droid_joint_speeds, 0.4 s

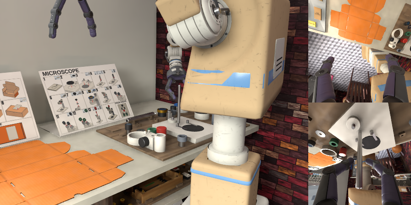R joints 101 53 -122 87 -67 46 -91, 312 -318 154, -36 51 -78, -83 -56 1, 28, tips 0 -22 146, 0 22 147. L joints 159 24 -135 98 -78 57 -126, 350 289 439, 0 0 -100, 0 -100 0, 126, tips 0 75 146, 0 -74 147. Torso joints 532. Base. Camera -214 899 452, 46 -86 -24, -88 -47 1

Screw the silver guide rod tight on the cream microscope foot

[0.32, 0.15, 0.13, 0.59, -0.11, -0.45, 0.13, 0.77, 0.000, 0.000, 0.000, 0.000, 0.000, 0.000, 0.00, 0.00, 0.00, -0.01, 0.00, 0.00, 0.00, 0.00, 0.000, 0.000, 0.000, 0.000, 0.000, 0.000, 0.000, 0.000, 0.000, 0.000]
